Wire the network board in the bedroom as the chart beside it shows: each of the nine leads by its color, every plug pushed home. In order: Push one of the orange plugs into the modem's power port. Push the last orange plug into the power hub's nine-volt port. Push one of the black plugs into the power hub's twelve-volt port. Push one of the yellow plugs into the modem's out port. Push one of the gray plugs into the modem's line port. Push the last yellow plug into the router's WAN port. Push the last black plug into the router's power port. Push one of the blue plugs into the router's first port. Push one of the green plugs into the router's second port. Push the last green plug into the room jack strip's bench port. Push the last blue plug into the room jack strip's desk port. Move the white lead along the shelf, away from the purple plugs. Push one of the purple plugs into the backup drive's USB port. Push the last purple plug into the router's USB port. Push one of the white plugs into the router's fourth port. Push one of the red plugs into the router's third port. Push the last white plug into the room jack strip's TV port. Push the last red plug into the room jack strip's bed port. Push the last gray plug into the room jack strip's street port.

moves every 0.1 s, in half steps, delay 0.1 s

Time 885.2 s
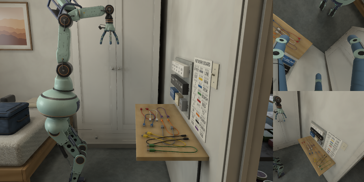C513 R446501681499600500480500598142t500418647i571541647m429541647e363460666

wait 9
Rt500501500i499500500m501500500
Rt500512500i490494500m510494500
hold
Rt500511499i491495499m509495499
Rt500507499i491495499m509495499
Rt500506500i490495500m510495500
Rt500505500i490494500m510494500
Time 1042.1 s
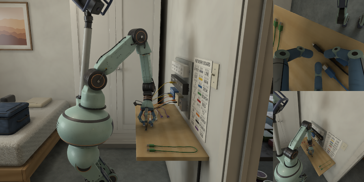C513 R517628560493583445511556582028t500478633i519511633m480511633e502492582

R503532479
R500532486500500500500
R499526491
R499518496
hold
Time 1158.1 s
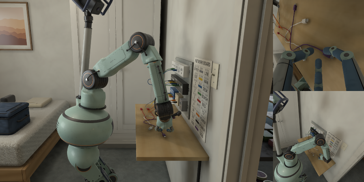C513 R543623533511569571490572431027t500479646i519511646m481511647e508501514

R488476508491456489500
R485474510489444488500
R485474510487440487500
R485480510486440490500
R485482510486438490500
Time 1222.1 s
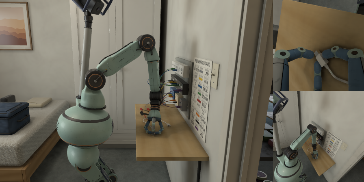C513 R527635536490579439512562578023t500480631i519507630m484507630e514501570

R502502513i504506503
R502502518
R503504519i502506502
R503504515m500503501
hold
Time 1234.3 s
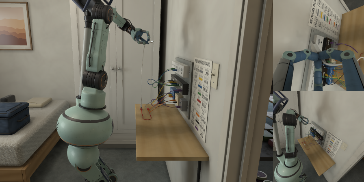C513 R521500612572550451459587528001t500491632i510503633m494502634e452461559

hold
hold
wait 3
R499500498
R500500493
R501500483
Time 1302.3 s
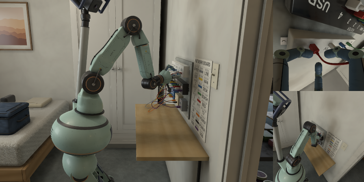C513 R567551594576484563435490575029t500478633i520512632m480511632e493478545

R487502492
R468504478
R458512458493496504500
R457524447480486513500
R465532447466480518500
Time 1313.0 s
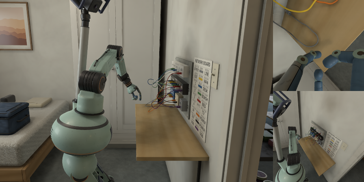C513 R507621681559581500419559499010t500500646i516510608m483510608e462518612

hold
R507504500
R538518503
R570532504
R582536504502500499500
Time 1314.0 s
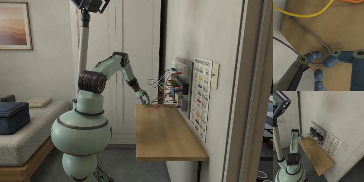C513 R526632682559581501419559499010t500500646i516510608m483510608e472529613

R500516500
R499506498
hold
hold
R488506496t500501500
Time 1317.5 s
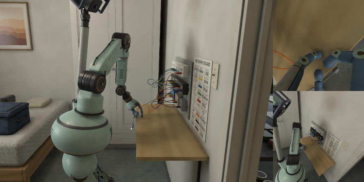C513 R510634610559581502419559499010t500501647i516510608m483510608e475498594

R505508468
R504508481
hold
R501508494t500502498
hold
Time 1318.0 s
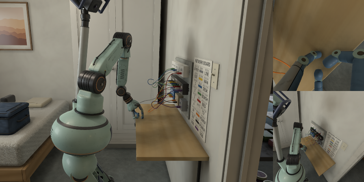C513 R511634605559581502419559499010t500500647i516510608m483510608e478497592

hold
hold
hold
Rt500503499
hold
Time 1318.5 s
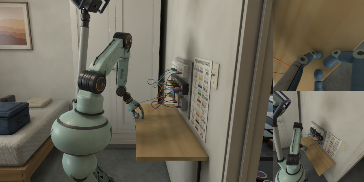C513 R511634604559581502419559499010t500499646i516510608m483510608e478497592

hold
hold
hold
hold
Rt500504499
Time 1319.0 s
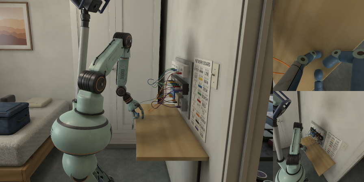C513 R511634604559581502419559499010t500499646i516510608m483510608e478497592

hold
hold
hold
hold
hold
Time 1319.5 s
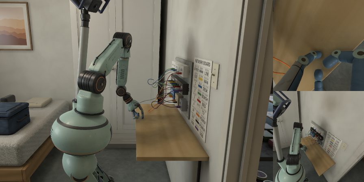C513 R511634604559581502419559499010t500500647i516510608m483510608e478497592

hold
hold
hold
hold
hold
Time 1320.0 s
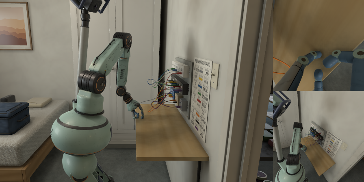C513 R511634604559581502419559499010t500500647i516510608m483510608e478497592

hold
hold
hold
hold
hold
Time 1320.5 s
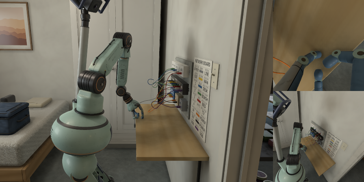C513 R511634604559581502419559499010t500500647i516510608m483510608e478497592

hold
hold
hold
hold
Rt500503498
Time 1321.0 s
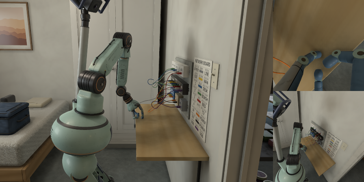C513 R511634604559581502419559499010t500500647i516510608m483510608e478497592

hold
hold
hold
Rt500504498
hold
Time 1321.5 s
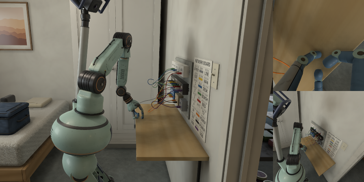C513 R511634604559581502419559499010t500500647i516510608m483510608e478497592

hold
hold
hold
hold
hold
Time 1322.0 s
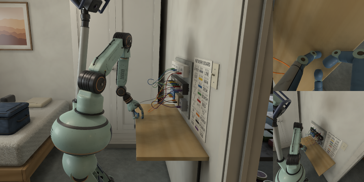C513 R511634604559581502419559499010t500500646i516510608m483510608e478497592

hold
hold
hold
hold
R496484508t500504499
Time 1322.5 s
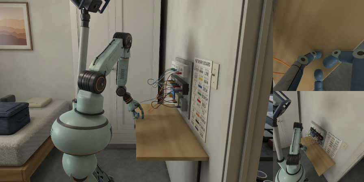C513 R511634604559581502419559499010t500500646i516510608m483510608e478497592

R492460524
R483440554t500500501
R476434580t500497501
R473444600
R474460609
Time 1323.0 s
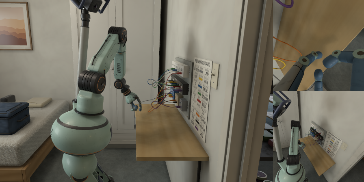C513 R507621618559581502419559499011t500502646i516510608m483510608e470489588

R477474614
R478482615
R480488614
R483492605
R490494579
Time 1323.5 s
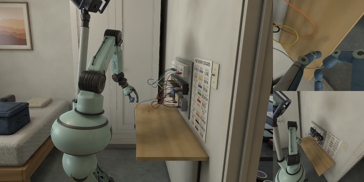C513 R501616648559581501419559499010t500500646i516510608m483510608e462493596

R495498551
R498500523
hold
R500500500
hold
Rt500499501i500500501m500500501
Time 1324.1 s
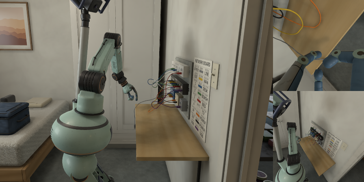C513 R499615658559581501419559499010t500500646i516510608m483510608e460498600

Rt500488504i503502511m497502511
Rt500461509i518510531m483510531
Rt500436504i540523537m460523537
Rt500438498i548528526m452528526
Rt500454491i535520509m465520509
Ri520512499m480512499
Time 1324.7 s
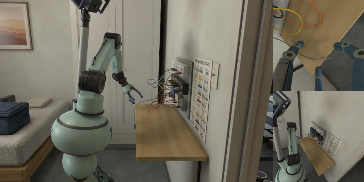C513 R500615658559581502419559499102t500441654i551529647m449529647e460498600

hold
Ri504502499
Rt500503500i499499499m501499499
Rt500512504i489494504m511493504
Rt500516505i486492505m514492505
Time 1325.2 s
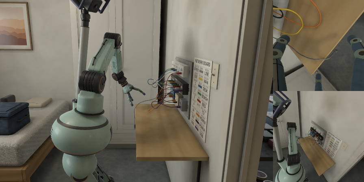C513 R500615658559581502419559499142t500420647i569540647m431540646e460498600

Rt500514504i486492504m514492504
Rt500507501i486492503m514492503
Rt500504500i486492502m514492502
Rt500504500i486492501m514492501
Rt500505500i486492500m514492500
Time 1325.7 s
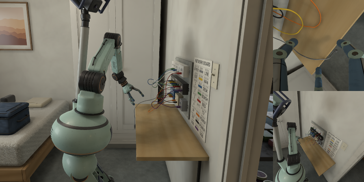C513 R500615658559581502419559499101t500437651i548528652m451528652e460498600

Rt500506500i486492500m514492500
Rt500506500i486492499m514492499
Rt500507499i489493498m512493498
Rt500507498
Rt500507498i495497498m506497498
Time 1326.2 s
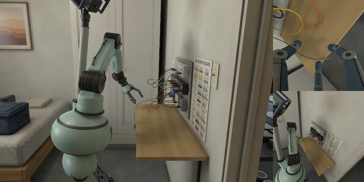C513 R500615658559581502419559499064t500446651i529517651m471517651e460498600

R497502499t500499497i504502493m496502493
R478512500499496503500t500505497i501501482m499501482
R454524499499490506500t500509494m498501484
R430536499499486510500t500511493i499499489m501499489
R415544499499484513500t500511490i494496497m506496497
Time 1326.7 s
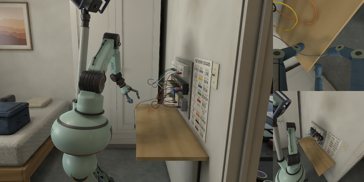C513 R493619658556583504418556495054t500457645i527515634m474515634e459498601

R427540498498486511500t500512489i495497499m505497499
R451528499498490508500t500511492m504498500
R476514499t500508496i496498500m504498500
R493504500499498503500t500506499
Rt500505500m502499500
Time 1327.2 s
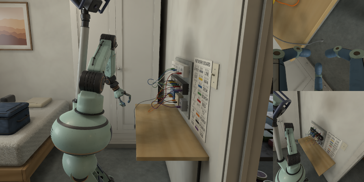C513 R479626657550586508415551487034t500473633i521512632m480512633e453500604

Rt500502500i499500500
R500502500501502502500t500503500
R498508501504510509500
R496516501508522519500
R491526501513534527500
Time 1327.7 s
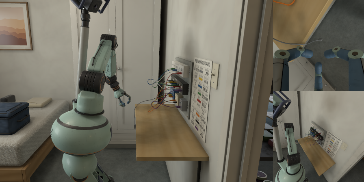C513 R478627657546589507412546492029t500478633i519511633m481511633e453500604

R488532501516544535500
R487536502518548538500
R488538503520548537500
R488542503524550537500
R488544501526550536500
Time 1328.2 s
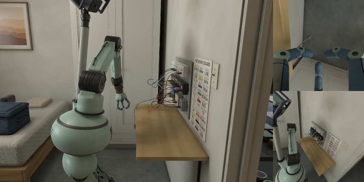C513 R474637658519598509408515536028t500478633i519511633m481511633e460503604

R492548498529548533500
R498550497533544531500
R498552497534544533500
R498552497537544533500
R497550495535546532500
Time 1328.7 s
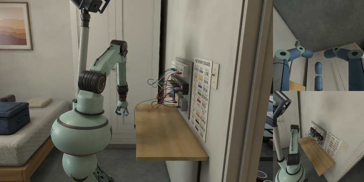C513 R472650659498594533434474570028t500478633i519511633m481511633e470509605

R494546494532548529500
R493544497528552524500
R498544497526556521500
R502540496524558515500
R508536494523558509500
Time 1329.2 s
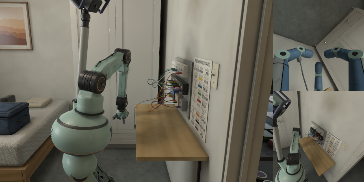C513 R471662659501581558482443580028t500478633i519511633m481511633e476523609

R514532493523558506500
R524528493524556503500
R549524494519548500500
R570520497513534498500
R568516498509518499500
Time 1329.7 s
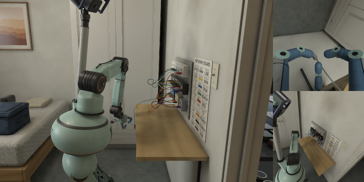C513 R481670658529570566521429567028t500478633i519511633m481511633e472538615

R554512498
R529506500
R510502501
hold
hold
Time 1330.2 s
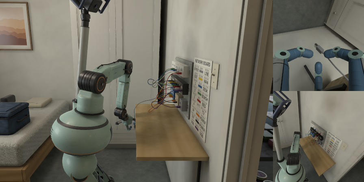C513 R491672657532568566524427564028t500478633i519511633m481511633e479542613

R506502508500502500500
R512504518
R514506524
R514506522
R514508522498500501500
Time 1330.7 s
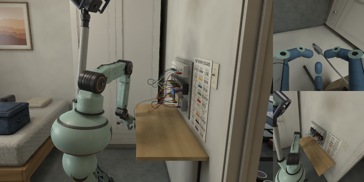C513 R493673662533568566524426563028t500478633i519511633m481511633e479543613

R514506522
R514506522
R513506520500502500500
R509504513
hold
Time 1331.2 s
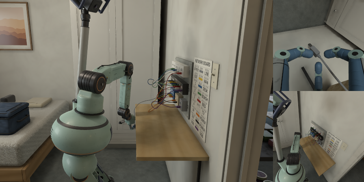C513 R497674667533568565525427563028t500478633i519511633m481511633e480545613

hold
hold
hold
Rt500505500i496497500m504498500
R501502502
Ri496497500m504498500
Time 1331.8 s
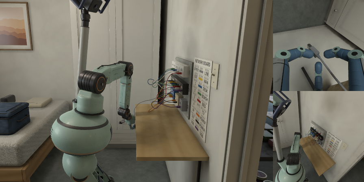C513 R497674667533568565525427563024t500480633i518510633m482510633e480546613

R501502502t500504500i496497500m504497500
Rt500504500i496498500m504497500
Rt500504500i495498500m504497500
Rt500504500i495498500m505498500
Rt500505500i495497500m505498500
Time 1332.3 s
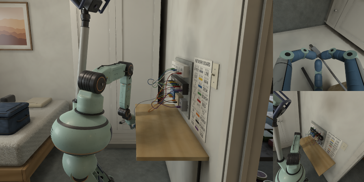C513 R497675668533568565525427563011t500487633i511507633m488507633e480546613

Rt500505500i496497500m505498500
Rt500505500i499499500m501500500
Rt500501499i498499498m502499498
Rt500504496i491496493m508496493
Rt500508493i485492488m514492488
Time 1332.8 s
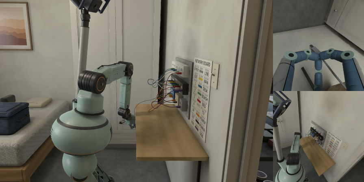C513 R497675668533568565525427563003t500492632i510505633m490505633e480546613

Rt500511491i481491484m518490484
hold
hold
hold
R477486498
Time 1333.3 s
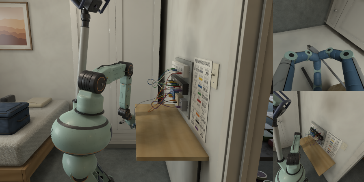C513 R497675668533568565525427563001t500494631i510501632m491502632e480546613

R455468497
R430446496
R417428495
R437406496
R468388499
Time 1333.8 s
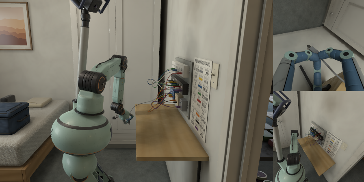C513 R482662666533568565525427564001t500494631i510501632m491502632e470535615

R489380502
R499378503
R511376505500498500500
R520378508497494499500
R520386513491476497500
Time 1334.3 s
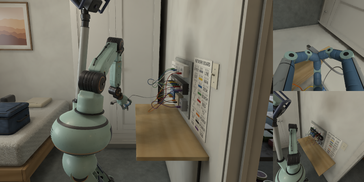C513 R481629667533568565524427564001t500494631i510501632m491502632e464505604

R522390514484458491500
R537398512477450484500t500510492i483493486m517492486
R555406511471450478500
R570414511467454476500
R577420511467458476500
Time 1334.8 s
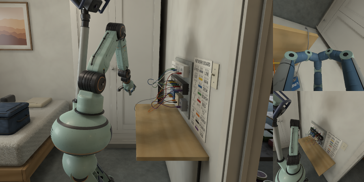C513 R490602670517578561487441579000t500495631i508502631m493502631e468483583

R580418512467458476500m517492486
R583420510467458472500t500509493i484494488m515493488
R582422511470458465500t500504496i490497493m510497493
R582428511473460460500t500500499i495501498m504500498
R579432510473464456500t500498501i498502500m502502500
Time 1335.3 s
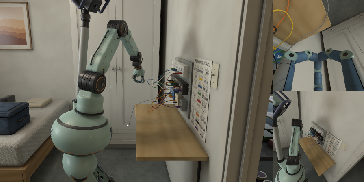C513 R512580673519588543443474578000t500494631i508502631m493502631e471480576

R580434512475466452500i498502499
R575436512477470451500t500499500
R579434510476472446500
R582438511478474445500
R588440506479474447500
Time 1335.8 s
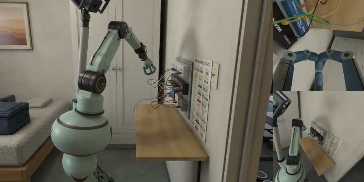C513 R535562675547582533421522557001t500492631i507504632m493505632e472481578

R593450499481478453500t500502501i498499501m503499500
R593460491483484461500
R575480494492492477500t500502501i497499501m503499500
R552494499498496489500t500500499i498500498m502499498
R529500500t500501498i496499497m504498497
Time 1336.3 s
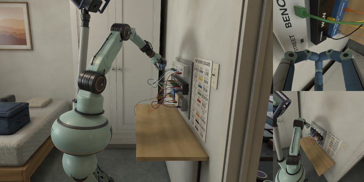C513 R558551674566568531426554539000t500493633i507504634m493505634e476484580

Rt500502498
Rt500502499
hold
hold
hold
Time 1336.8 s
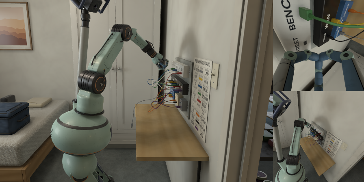C513 R560551674567567531426555539000t500493632i507504633m493504633e477486580

hold
Ri496498497
hold
hold
Ri496498498m504498497
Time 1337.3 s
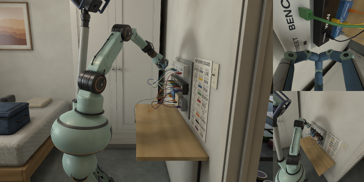C513 R560551674567567531426555539000t500493632i507504633m493504633e477486580

hold
hold
hold
Rm505497497
hold
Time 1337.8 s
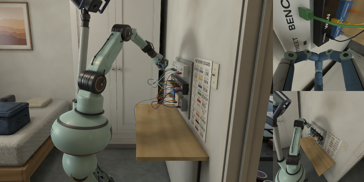C513 R560551674567567531426555539000t500493632i507504633m493504633e477486580

hold
hold
hold
Rm504498497
hold
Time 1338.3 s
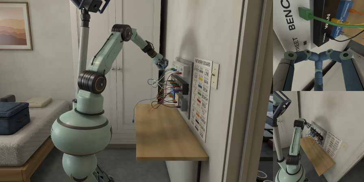C513 R560551674567567531426555539000t500493632i507504633m494504633e477486580

hold
Rt500502499
hold
hold
hold
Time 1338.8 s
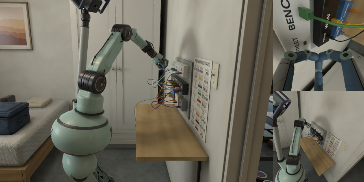C513 R560551674567567531426555539000t500493632i507504633m494504633e477486580

hold
hold
hold
hold
hold
